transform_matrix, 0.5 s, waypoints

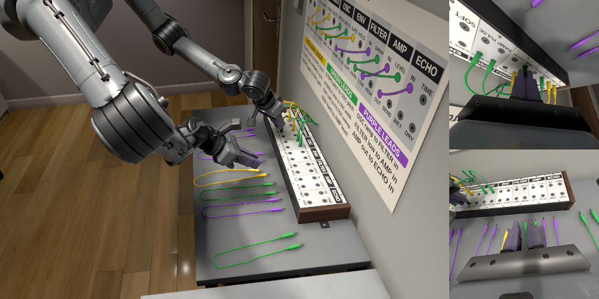R 447 -197 119, 78 9 -62, 12 -99 0, 16. L 569 18 89, 44 23 -87, -53 85 -5, 5. Base. Camera 337 -885 729, 3 78 -63, 100 -8 -5
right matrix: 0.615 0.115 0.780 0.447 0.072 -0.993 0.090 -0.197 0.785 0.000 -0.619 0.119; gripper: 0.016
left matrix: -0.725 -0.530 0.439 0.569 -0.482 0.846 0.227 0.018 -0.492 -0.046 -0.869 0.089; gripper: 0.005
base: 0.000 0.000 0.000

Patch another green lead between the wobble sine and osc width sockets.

right matrix: 0.616 0.115 0.779 0.445 0.072 -0.993 0.090 -0.198 0.784 0.000 -0.620 0.119
left matrix: -0.732 -0.530 0.429 0.561 -0.480 0.847 0.228 0.025 -0.484 -0.039 -0.874 0.072; gripper: 0.000
